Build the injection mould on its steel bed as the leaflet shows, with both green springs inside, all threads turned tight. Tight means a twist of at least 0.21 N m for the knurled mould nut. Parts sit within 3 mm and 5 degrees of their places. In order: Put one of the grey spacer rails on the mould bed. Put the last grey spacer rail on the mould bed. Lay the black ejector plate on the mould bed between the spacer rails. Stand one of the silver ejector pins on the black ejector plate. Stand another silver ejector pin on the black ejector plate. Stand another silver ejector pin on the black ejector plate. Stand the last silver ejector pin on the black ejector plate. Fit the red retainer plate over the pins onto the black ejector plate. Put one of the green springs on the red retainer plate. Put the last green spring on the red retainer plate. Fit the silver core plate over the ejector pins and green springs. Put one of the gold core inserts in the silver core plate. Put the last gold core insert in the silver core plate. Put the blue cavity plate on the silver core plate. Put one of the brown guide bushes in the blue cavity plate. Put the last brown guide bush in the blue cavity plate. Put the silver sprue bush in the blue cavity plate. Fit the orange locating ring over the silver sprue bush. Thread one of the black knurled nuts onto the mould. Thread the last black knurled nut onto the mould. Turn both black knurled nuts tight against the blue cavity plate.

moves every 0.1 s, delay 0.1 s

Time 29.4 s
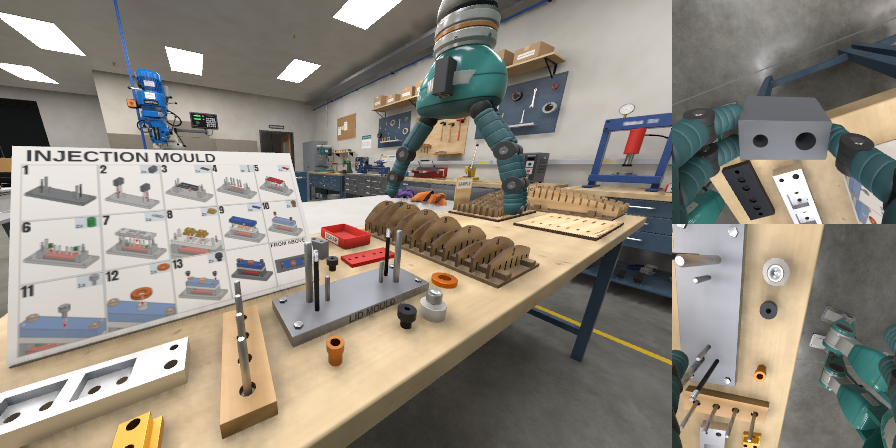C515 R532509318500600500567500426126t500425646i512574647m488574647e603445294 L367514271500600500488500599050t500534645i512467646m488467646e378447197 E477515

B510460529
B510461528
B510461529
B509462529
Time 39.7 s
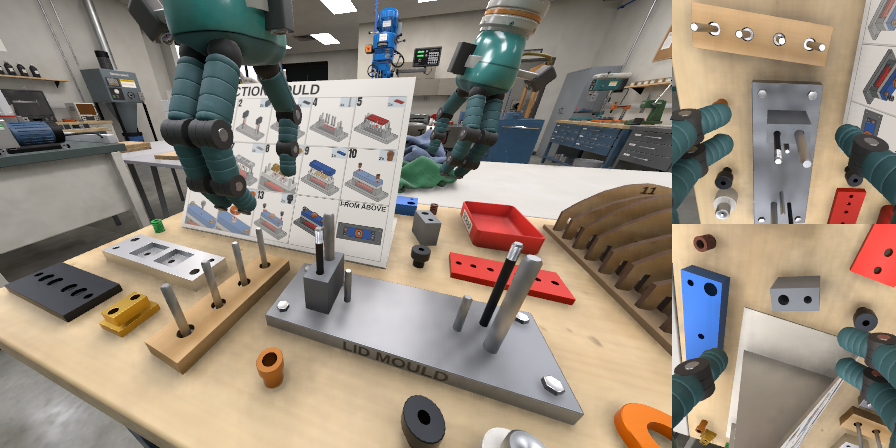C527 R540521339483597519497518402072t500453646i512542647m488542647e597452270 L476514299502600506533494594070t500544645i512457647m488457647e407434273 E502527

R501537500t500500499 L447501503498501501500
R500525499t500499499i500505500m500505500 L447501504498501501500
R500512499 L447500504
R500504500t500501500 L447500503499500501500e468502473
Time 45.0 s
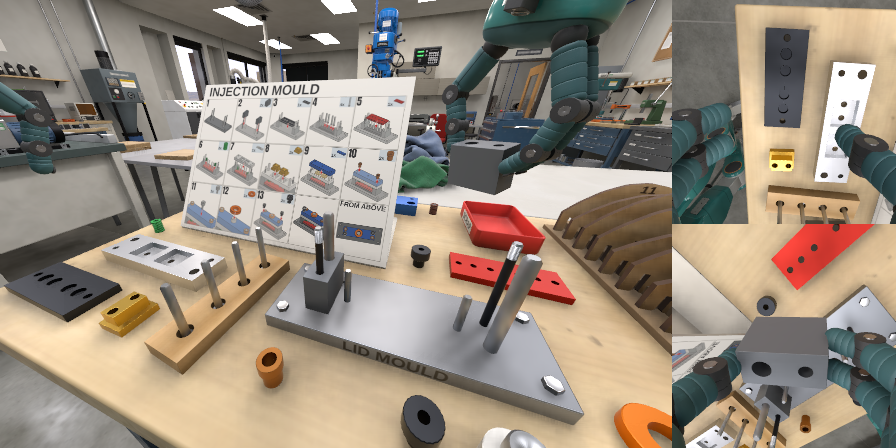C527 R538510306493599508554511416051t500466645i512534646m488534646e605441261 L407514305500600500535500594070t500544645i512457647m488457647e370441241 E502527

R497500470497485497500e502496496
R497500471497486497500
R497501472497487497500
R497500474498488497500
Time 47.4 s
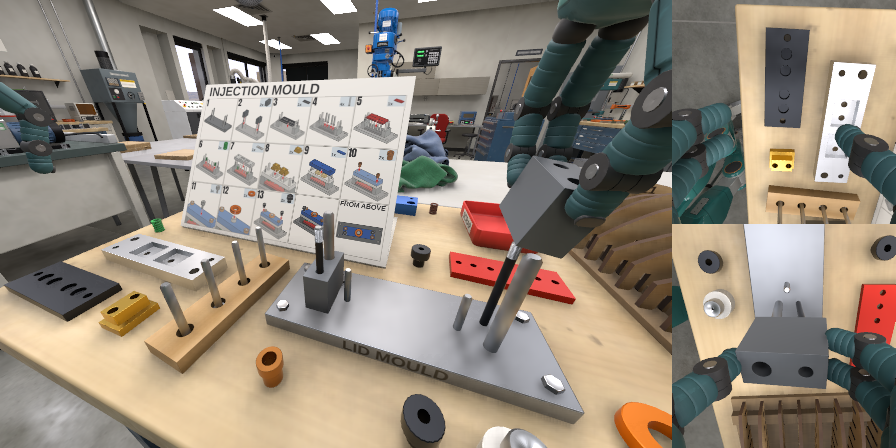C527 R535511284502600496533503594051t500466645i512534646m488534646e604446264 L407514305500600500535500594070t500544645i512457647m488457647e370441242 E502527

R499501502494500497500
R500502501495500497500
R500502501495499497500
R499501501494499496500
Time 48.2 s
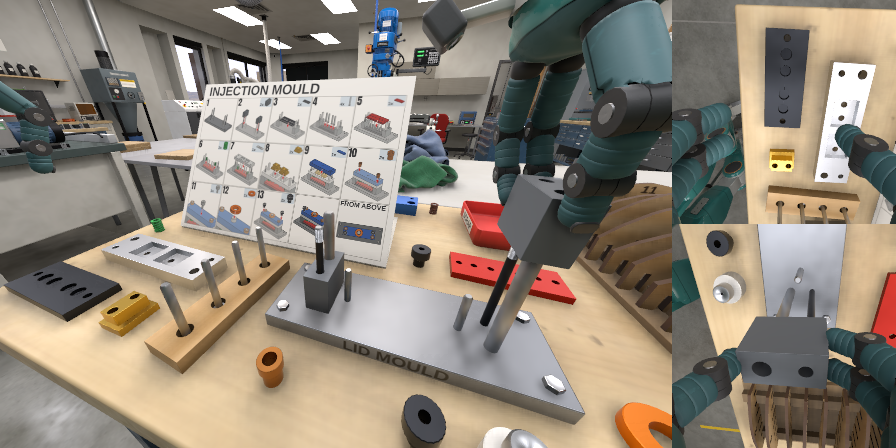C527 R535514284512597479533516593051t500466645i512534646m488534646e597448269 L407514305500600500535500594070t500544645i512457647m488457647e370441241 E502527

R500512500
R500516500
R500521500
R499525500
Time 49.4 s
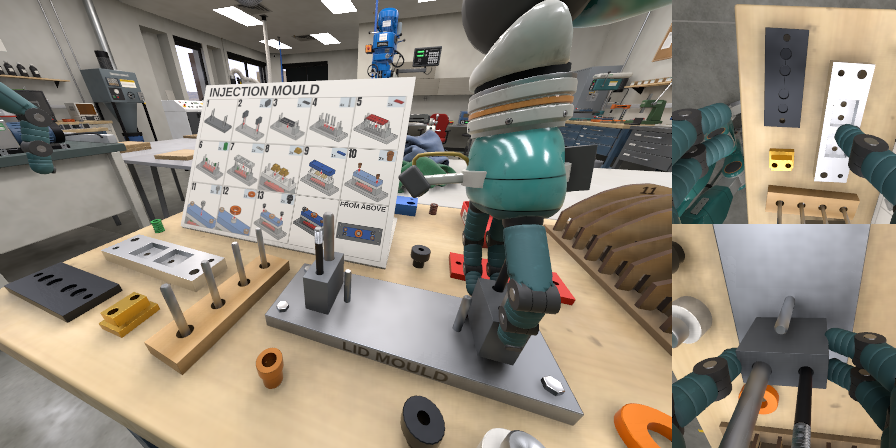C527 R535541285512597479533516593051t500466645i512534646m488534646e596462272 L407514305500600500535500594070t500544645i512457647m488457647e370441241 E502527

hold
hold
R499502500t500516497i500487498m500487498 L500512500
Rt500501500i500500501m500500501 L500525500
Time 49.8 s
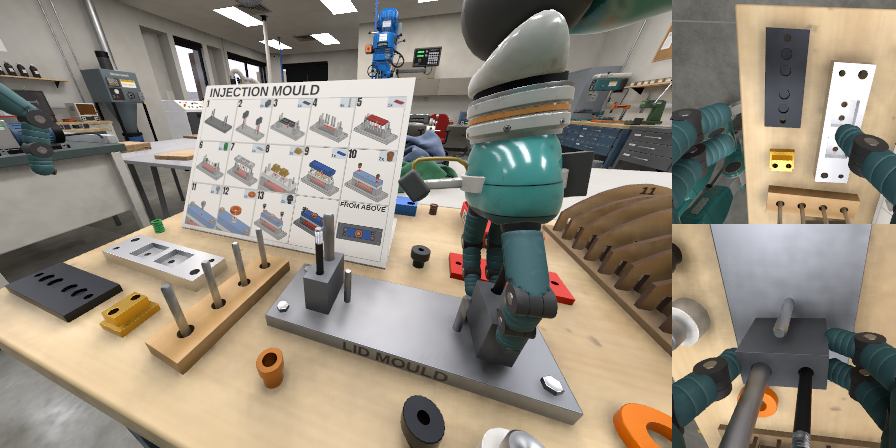C527 R535541285512597479533516593051t500466645i512534646m488534646e596463273 L407516305500600500535500594070t500544645i512457647m488457647e370442242 E502527

R500501500t500499500i500501500m500501500 L499536500
R500499500t500497500i500503500m500503500 L499541501
R500487499t500497500i500503500m500503500 L500535501
R500472499t500492500i500507500m500507500 L500525500
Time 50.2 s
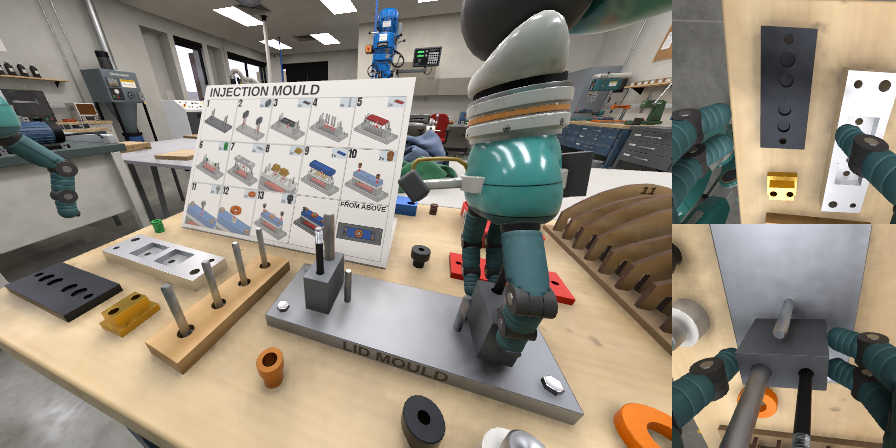C527 R535539284512597479533516593057t500463645i512537647m488537647e596461272 L407532305500600499535501594070t500544645i512457647m488457647e370446246 E502527

R500458500 L500513500
R502451501
R509453509502500501500
R517461518504501502500e514478486
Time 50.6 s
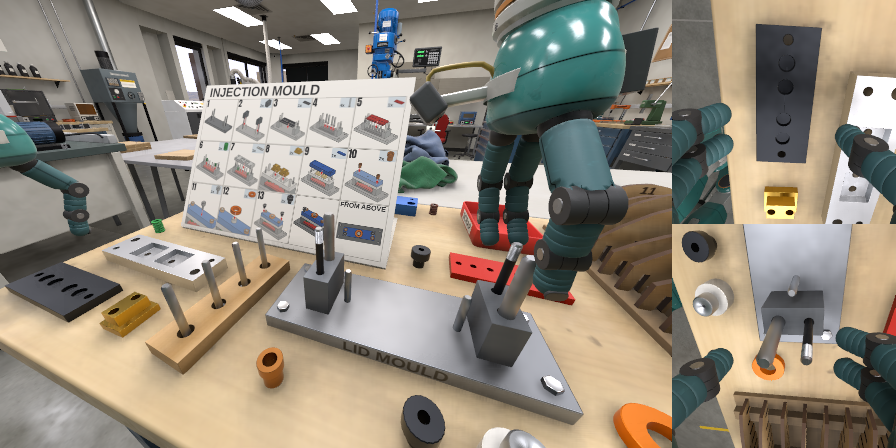C527 R537520286511598481533515593069t500456645i512543647m488542647e599452269 L407535305500600500535500594070t500544645i512457647m488457647e370448247 E502527

R528477529506502503500e519487483
R535492538509503504500e523497482
R538499541510503505500
R536501538509503505500
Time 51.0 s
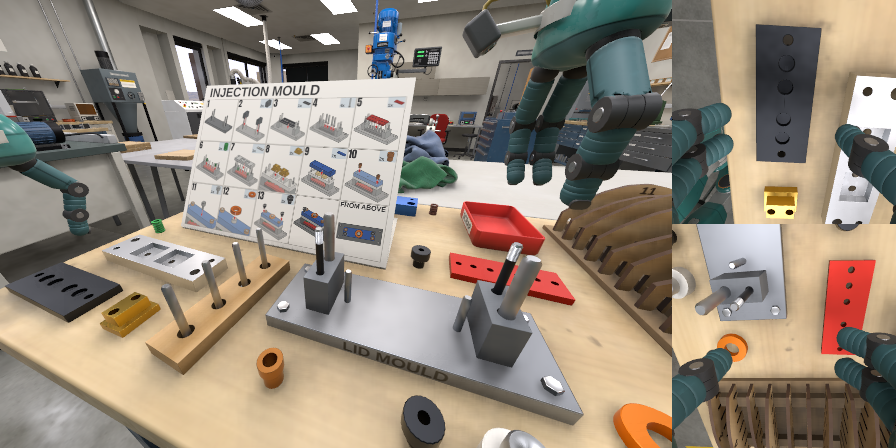C527 R550514301504600492536506593070t500456645i512543647m488543647e608449262 L407535305500600500535500594070t500544645i512457647m488457647e370448247 E502527

R528499530508502503500
R520500522506502502500
R511500512
hold
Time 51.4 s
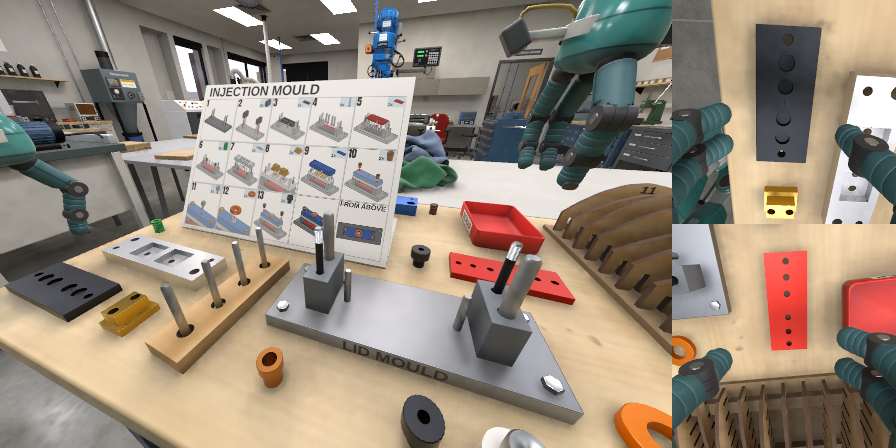C527 R559514311500600500538500592070t500456645i512543647m488543647e612450258 L407535305500600500535500594070t500544645i512457647m488457647e370447247 E502527

hold
R500500500
L500502500
L501512500e503501505
L502523500e504504509
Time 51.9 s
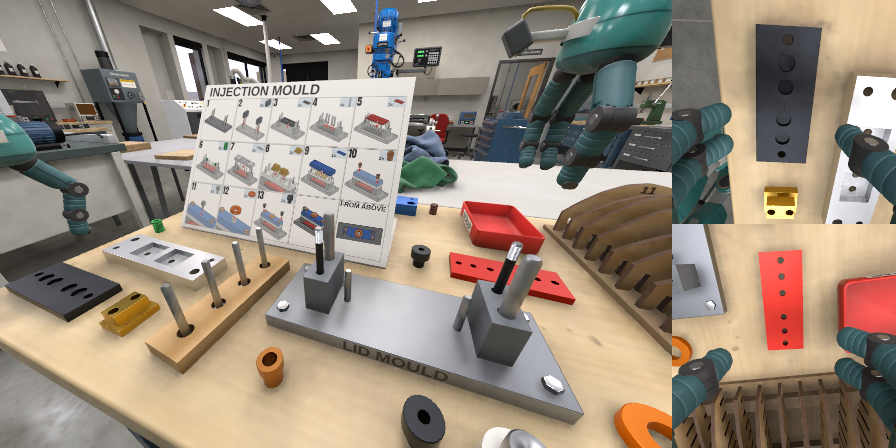C527 R559514311500600500538500592070t500456645i512543647m488543647e612450258 L407536305500600500535500594070t500544645i512457647m488457647e371448247 E502527

L502529500
L501531500
L500523501
L500518500
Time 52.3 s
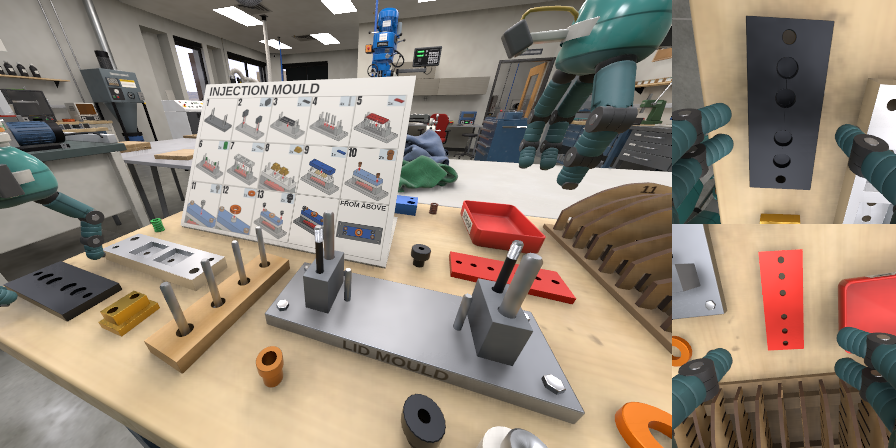C527 R559514311500600500538500592070t500456645i512543647m488543647e612450258 L408548305500600500535500594070t500544645i512457647m488457647e372452252 E502527

L500510499
hold
hold
hold
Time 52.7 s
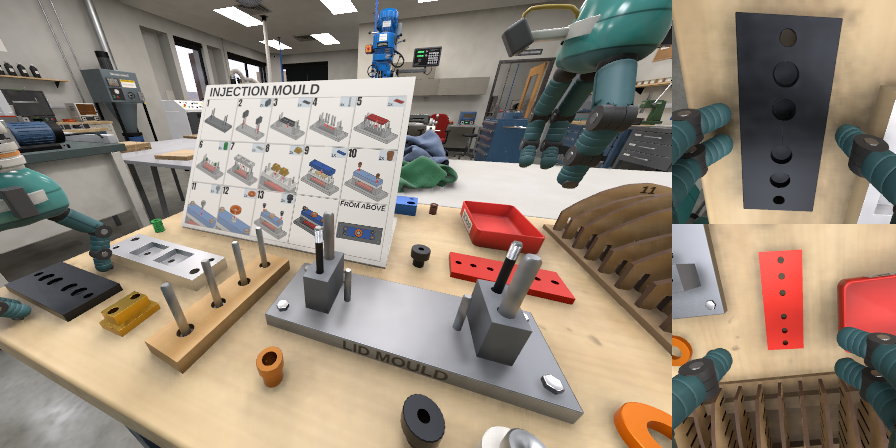C527 R559514311500600500538500592070t500456645i512543647m488543647e612450258 L408551305500600499535501594070t500544645i512457646m488457646e373453253 E502527

L500502500501500500500t500495500i500504500m500504500
Li500505500m500505500
Lt500495500
Lt500495500i500505500m500505500
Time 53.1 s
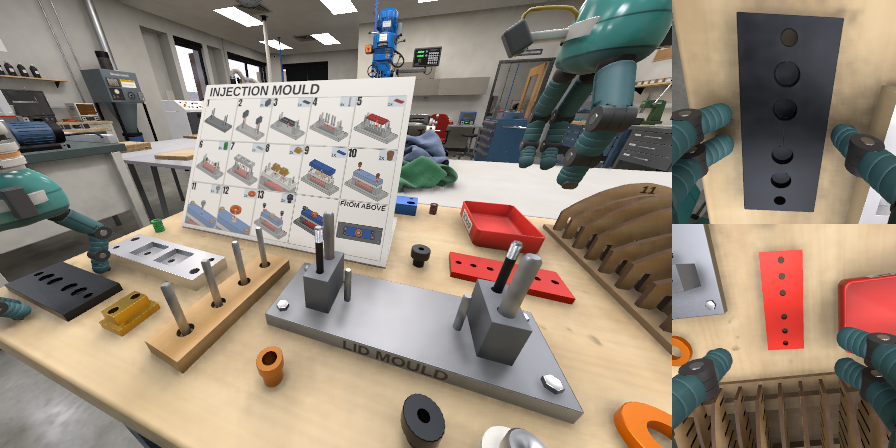C527 R559514311500600500538500592070t500456645i512543647m488543647e612450258 L408551305500600499535501594064t500539645i512458646m488458646e373453253 E502527

Lt500495500i500505500
Lt500495500m500505500
Lt500495500i500500501m500500501
Lt500494499i500505500m500505500
Lt500483496i500514499m500514499
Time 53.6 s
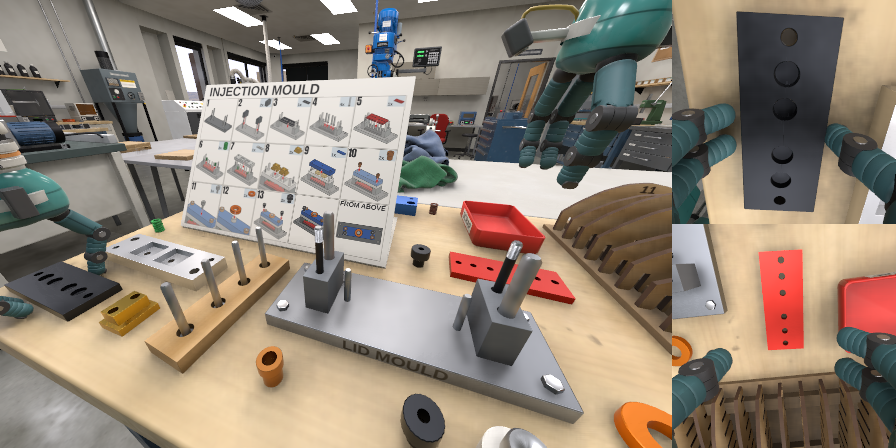C527 R559514311500600500538500592070t500456645i512543647m488543647e612450258 L408551305500600499535501594059t500535645i512459646m488459646e373453253 E502527

Lt500473491i500523496m500523496
L499500499t500472491i500523496m500523496
L499489499t500471490i500526495m500525495
L500475500
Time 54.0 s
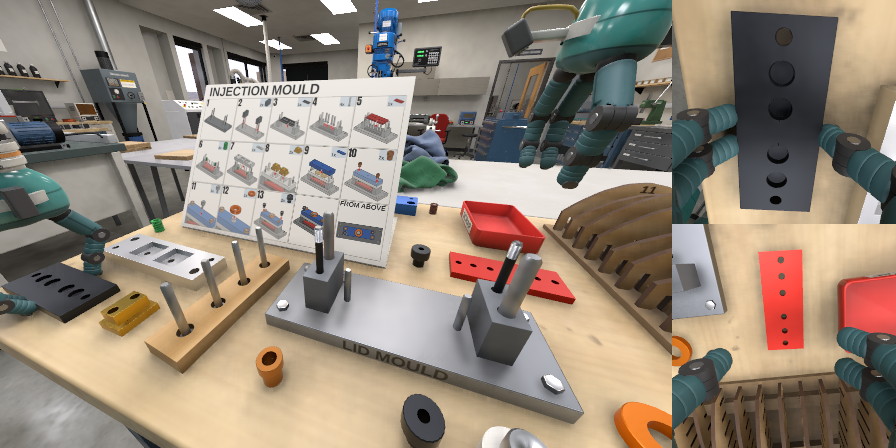C527 R559514311500600500538500592070t500456645i512543647m488543647e612450258 L408551305500600499535501594050t500531645i512464646m488464646e372452252 E502527

L501457502t500471489i500525494
L503445500
L510443498e500479488
L519448497
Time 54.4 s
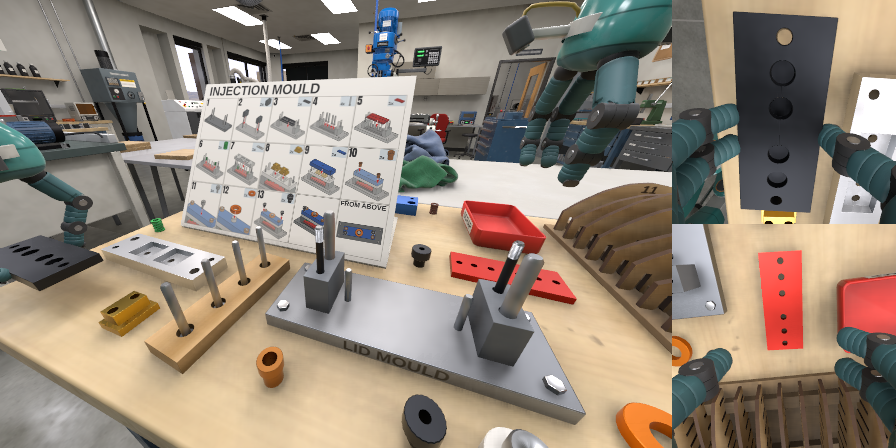C527 R559514311500600500538500592070t500456645i512543647m488543647e612450258 L409533305500600501535499594050t500531645i512464647m488464646e371445246 E502527

L533460496
L545473495
L552482494
L554488494e522490525
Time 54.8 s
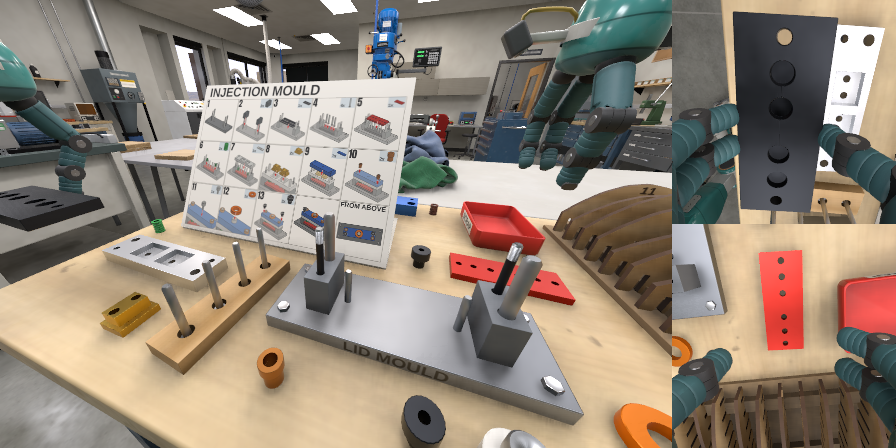C527 R559514311500600500538500592070t500456645i512543647m488543647e612451258 L424518303500600501535500594050t500531645i512464647m488464646e376440251 E502527

L554494493e526490527
L555496493e529492528
L555497493500499499500e532493528
L555498493e536494528
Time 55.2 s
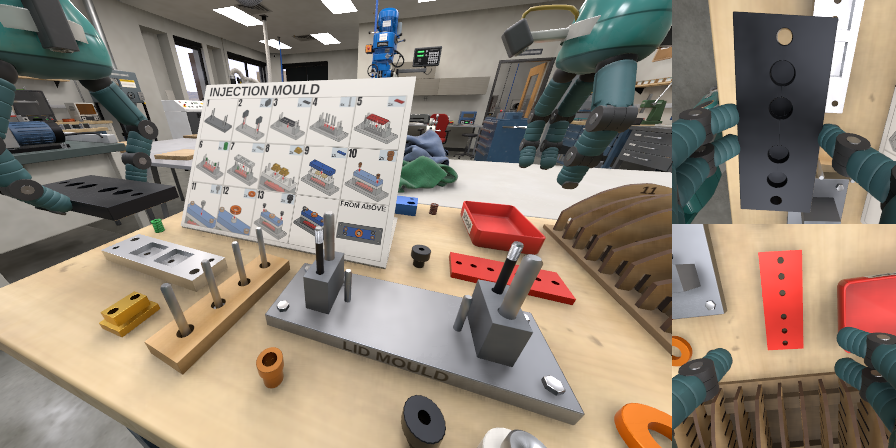C527 R559514311500600500538500592070t500456645i512543647m488543647e612450258 L447516299500600500535500594050t500531645i512464647m488464646e388437262 E502527

L555499493e539495527
L555497494e541495524
L554498493e544497523
L554499493e546498521
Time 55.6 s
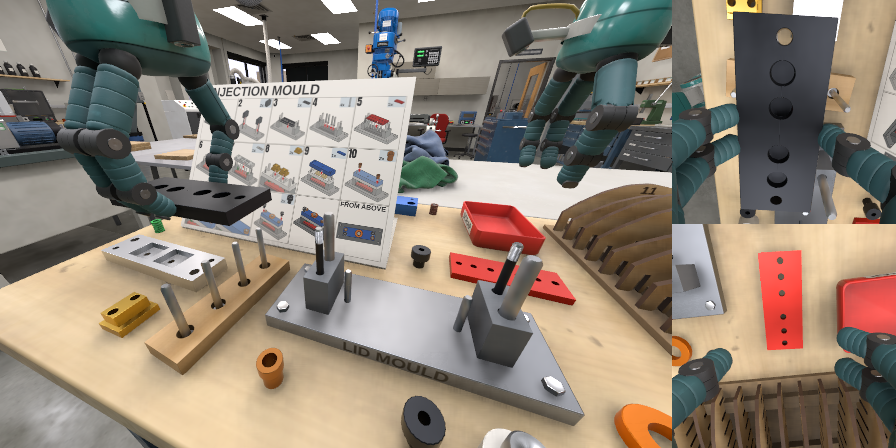C527 R559514311500600500538500592070t500456645i512543647m488543647e612451258 L471516296500600500535500594050t500531645i512464647m488464646e406435274 E502527

L555498493e548498518
L555497493500499500500e549499514
L554497493e550500510
L553499493e549501507
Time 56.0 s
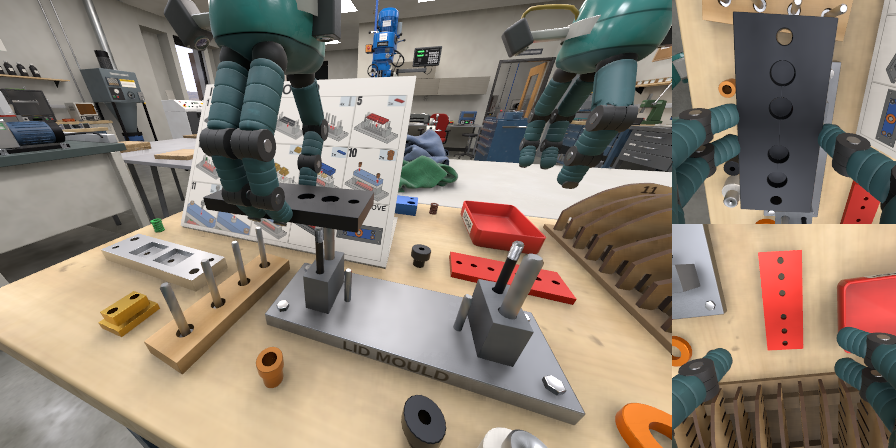C527 R559514311500600500538500592070t500456645i512543647m488543647e612450258 L494516293499600500534501594050t500531645i512464647m488464646e427435280 E502527

L552503493501500499500
L546508494
L529518496
L510529499
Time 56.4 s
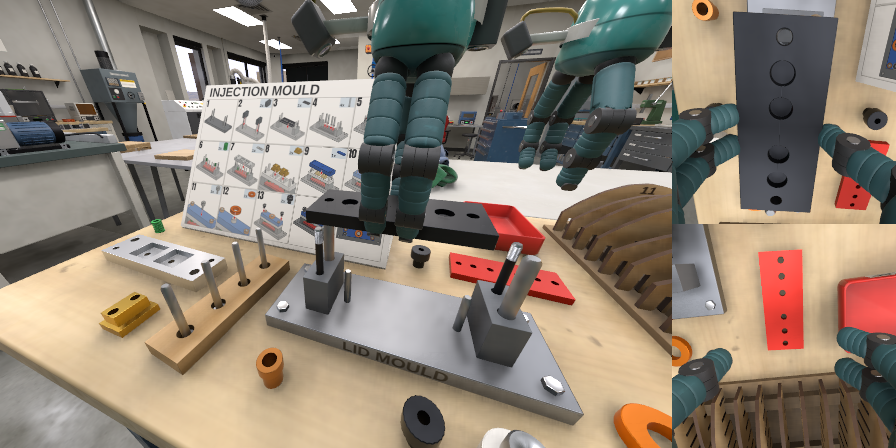C527 R559514311500600500538500592070t500456645i512543647m488543647e612450258 L515519290500600500534500594050t500531645i512464647m488464646e445438282 E502527

L500531501
L499525500
L499513500
hold
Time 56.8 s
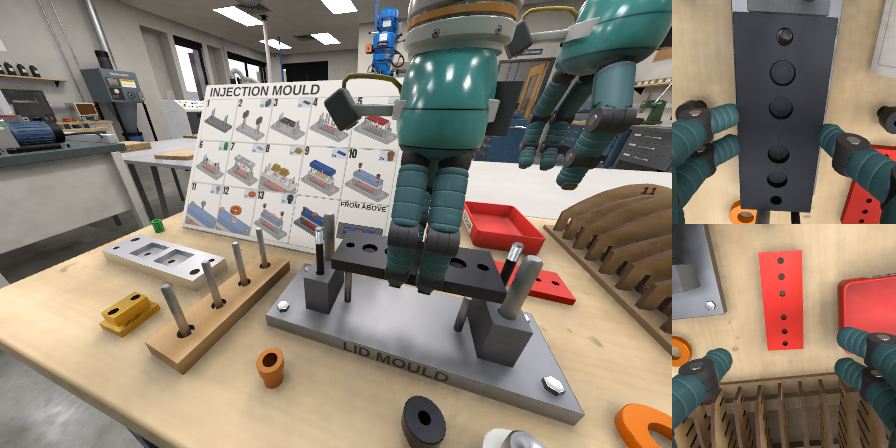C527 R559514311500600500538500592070t500456645i512543647m488543647e612451258 L516532290500600500533500594050t500531645i512464647m488464646e447445284 E502527

hold
hold
L501504500500500501500
L501509501500499502500
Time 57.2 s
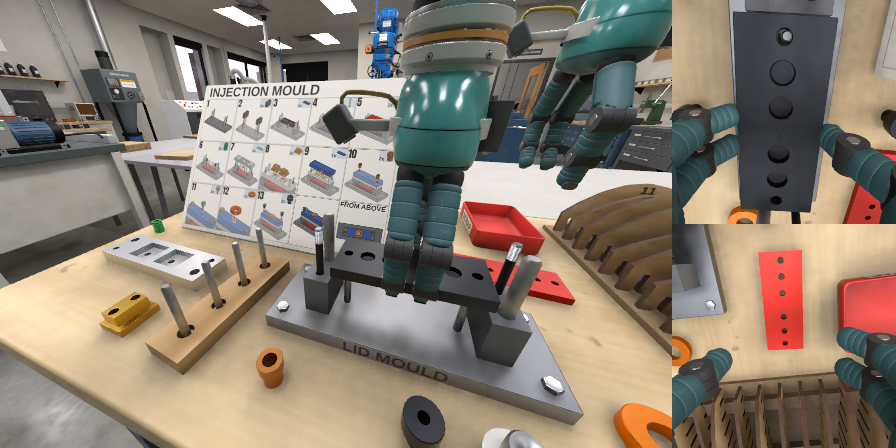C527 R559514311500600500538500592070t500456645i512543647m488543647e612451258 L516533291500600500533500594050t500531645i512464647m488464646e448445284 E502527

L500510501500499502500
L500506501
L500502500
hold
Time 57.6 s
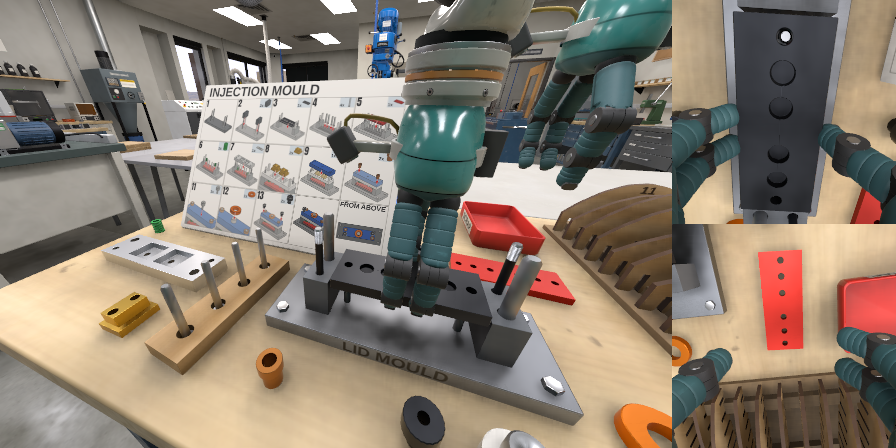C527 R559514311500600500538500592070t500456645i512543647m488543647e612451258 L516537291498600500533500595050t500531645i512464647m488464646e449447284 E502527

hold
L500506500
L500513500
L500518500
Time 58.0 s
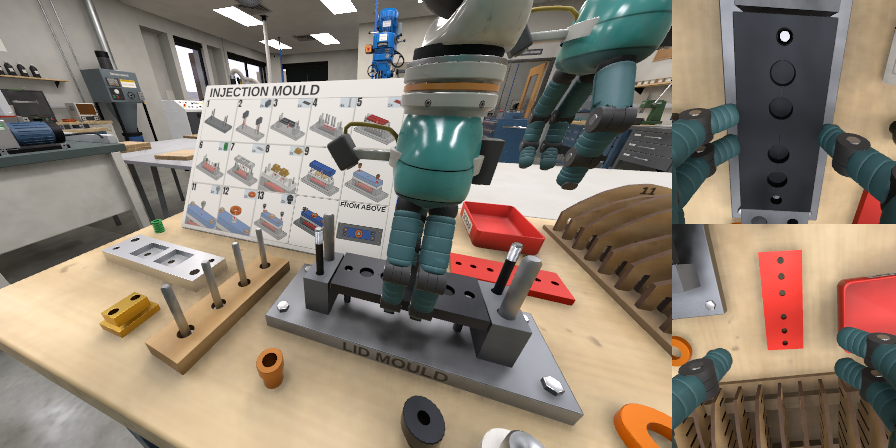C527 R559514311500600500538500592070t500456645i512543647m488543647e612451258 L516540291498600500533500595050t500531645i512464647m488464646e450449285 E502527

L500516500
L500513499
L500508500
L500503500
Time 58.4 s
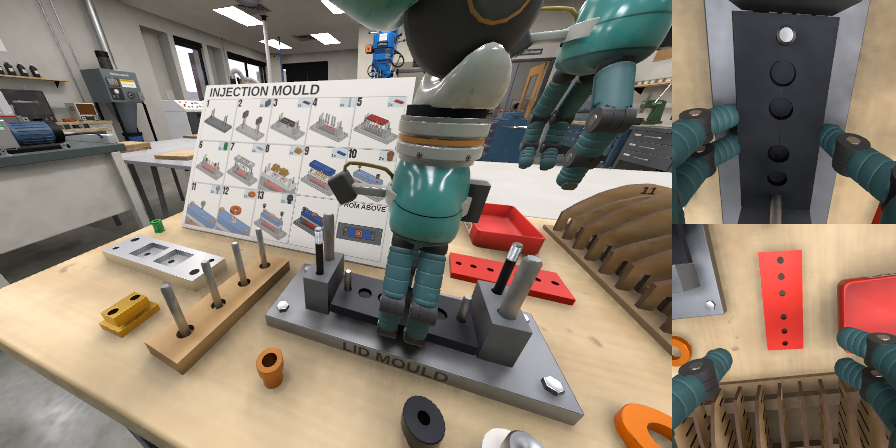C527 R559514311500600500538500592070t500456645i512543647m488543647e612451258 L516546291498600500533500595050t500531645i512464647m488464646e451453285 E502527

hold
hold
L500500500t500478493i500519496m500519496
Lt500492498i500507499m500506499
Lt500501500i500499500m500499500
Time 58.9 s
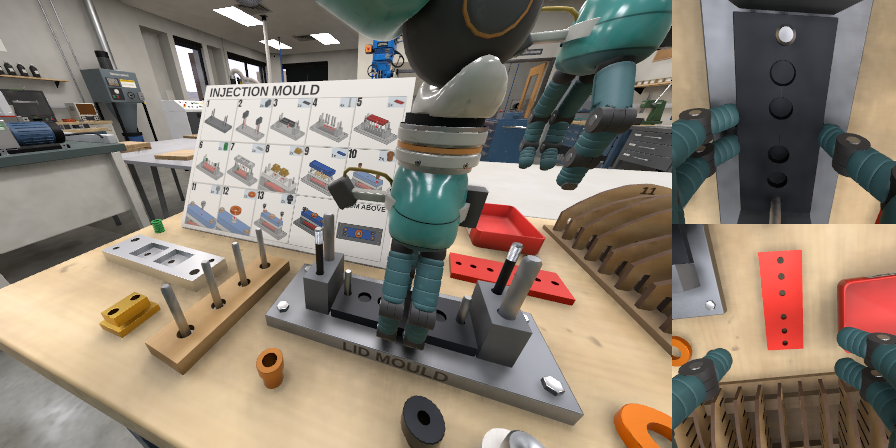C527 R559514311500600500538500592070t500456645i512543647m488543647e612451258 L516547291498600500533501595050t500531645i512464647m488464646e451454285 E502527

Lt500502500i500498500m500498500
Lt500503500i500497500m500497500
Lt500503500i500496500m500496500
Lt500510500i500493500m500493500
Lt500509500i500496500m500496500
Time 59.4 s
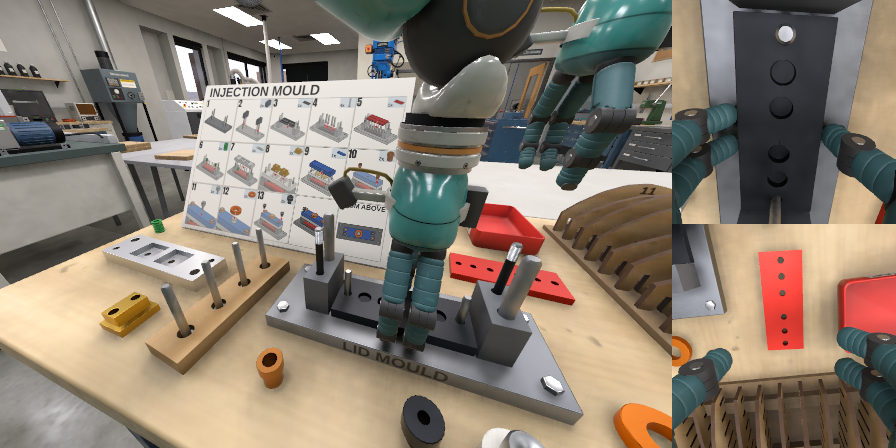C527 R559514311500600500538500592070t500456645i512543647m488543647e612451258 L516547291498600500533500595058t500535645i512460647m488460646e451454286 E502527

Li500499500m500499500
Lt500502500
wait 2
L500498500
L500487500m500501501
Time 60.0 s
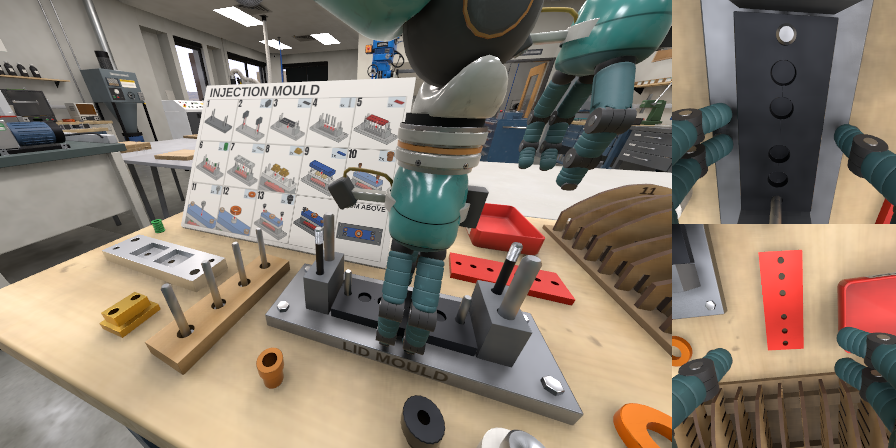C527 R559514311500600500538500592070t500456645i512543647m488543647e612451258 L516547291498600500533500595068t500543645i512458647m488457646e451453286 E502527

L500474500
L500460500
L500452499e493470493
L497448501500498500500e490468492
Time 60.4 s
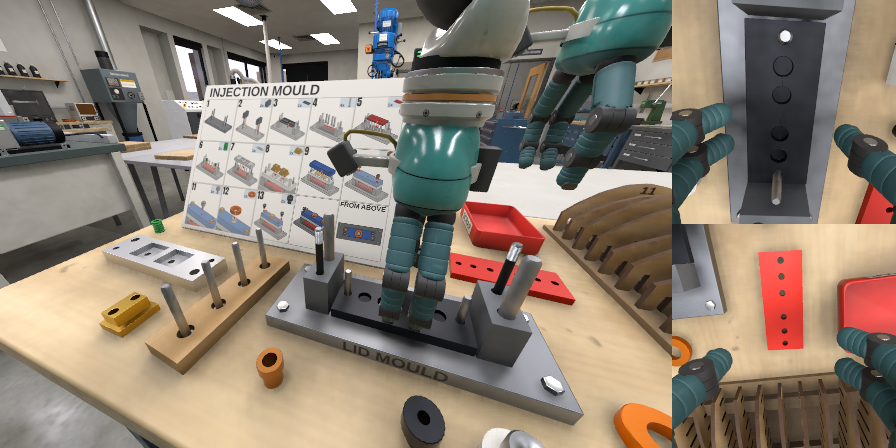C527 R559514311500600500538500592070t500456645i512543647m488543647e612451258 L516534291498600501533500595068t500543645i512458647m488458647e448444284 E502527

L492451504499495500500e486472492
L482469509499489500500e480482495
L474485514500484500500
L470498516500481500500
